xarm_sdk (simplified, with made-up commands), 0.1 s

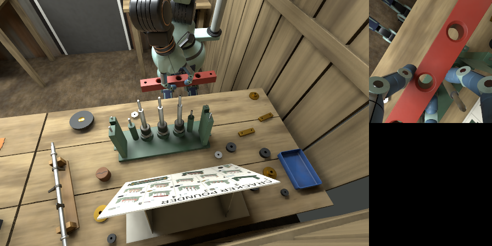R 404 -89 258, -15 28 -95, 99 8 -13, 40, tips 0 -29 152, 23 15 147, -23 15 147. Base. Camera 872 -172 685, -55 13 -82, 18 98 4
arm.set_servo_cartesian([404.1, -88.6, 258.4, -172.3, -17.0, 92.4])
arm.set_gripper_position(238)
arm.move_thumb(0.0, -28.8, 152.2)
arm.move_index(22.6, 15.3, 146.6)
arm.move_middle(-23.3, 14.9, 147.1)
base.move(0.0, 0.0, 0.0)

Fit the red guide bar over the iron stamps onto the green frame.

arm.set_servo_cartesian([429.8, -119.6, 281.4, -172.1, -17.0, 92.1])
arm.set_gripper_position(151)
arm.move_thumb(0.0, -4.7, 144.0)
arm.move_index(20.2, -2.0, 141.9)
arm.move_middle(-20.9, -0.9, 143.2)
base.move(0.0, -0.1, 0.0)
